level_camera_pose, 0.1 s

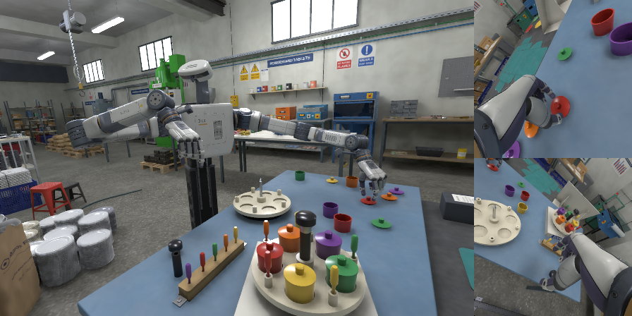R -158 179 728, 0 100 0, 80 0 -60, 47, tips 15 4 124, 15 89 125, 6 43 74, -10 40 66, -22 39 60. L 507 382 854, 0 100 0, -22 0 98, 23, tips 15 -20 125, 16 -73 126, 6 -44 74, -10 -40 66, -22 -39 59. Base. Camera 416, -1 23 97, 100 5 0
R460545432500600500580500440047t500500500i500500500m500500500r500500500l500500500 L627596464500600500478500598023t500500500i500500500m500500500r500500500l500500500 B500500500

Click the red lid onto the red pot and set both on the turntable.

L627597464500600500478500598017t500496500i500506500l501500499
